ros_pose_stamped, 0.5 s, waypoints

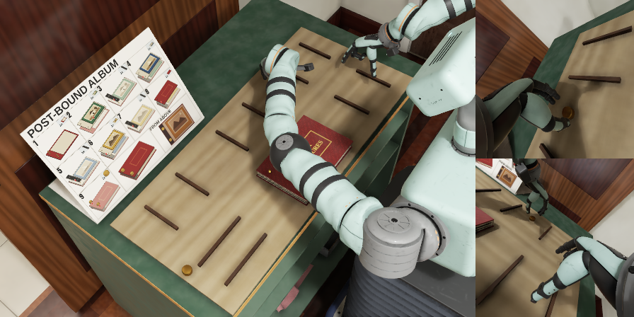R 435 -301 91, 0 24 -97, 100 0 0, 57, tips 13 -8 104, 13 86 105, 6 36 62. L 625 -152 50, 1 0 -100, -86 50 -1, 38, tips 13 -14 104, 20 -65 106, 5 -65 105. Base. Camera -5 711 1226, 38 -42 -82, -80 -60 -6
right_pose: {position: {x: 0.4351, y: -0.3011, z: 0.0913}, orientation: {x: -0.702, y: -0.701, z: -0.086, w: 0.088}}
right_gripper: {position: 0.0569}
right_thumb: {thumb_x: 0.0131, thumb_y: -0.0083, thumb_z: 0.1040}
right_index: {index_x: 0.0129, index_y: 0.0865, index_z: 0.1045}
right_middle: {middle_x: 0.0057, middle_y: 0.0361, middle_z: 0.0620}
left_pose: {position: {x: 0.6247, y: -0.1519, z: 0.0503}, orientation: {x: -0.498, y: 0.867, z: -0.004, w: 0.005}}
left_gripper: {position: 0.0382}
left_thumb: {thumb_x: 0.0126, thumb_y: -0.0142, thumb_z: 0.1045}
left_index: {index_x: 0.0204, index_y: -0.0651, index_z: 0.1057}
left_middle: {middle_x: 0.0054, middle_y: -0.0651, middle_z: 0.1052}
base: {forward: 0.0000, left: 0.0000, turn_left: 0.000}

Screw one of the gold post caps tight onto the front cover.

right_pose: {position: {x: 0.4351, y: -0.3002, z: 0.0916}, orientation: {x: -0.703, y: -0.701, z: -0.086, w: 0.088}}
right_gripper: {position: 0.0563}
right_thumb: {thumb_x: 0.0133, thumb_y: -0.0077, thumb_z: 0.1043}
right_index: {index_x: 0.0134, index_y: 0.0868, index_z: 0.1042}
right_middle: {middle_x: 0.0057, middle_y: 0.0361, middle_z: 0.0619}
left_pose: {position: {x: 0.6273, y: -0.1502, z: 0.0190}, orientation: {x: -0.498, y: 0.867, z: -0.009, w: 0.006}}
left_gripper: {position: 0.0385}
left_thumb: {thumb_x: 0.0128, thumb_y: -0.0142, thumb_z: 0.1045}
left_index: {index_x: 0.0204, index_y: -0.0649, index_z: 0.1057}
left_middle: {middle_x: 0.0055, middle_y: -0.0653, middle_z: 0.1054}
base: {forward: 0.0001, left: 0.0000, turn_left: 0.000}
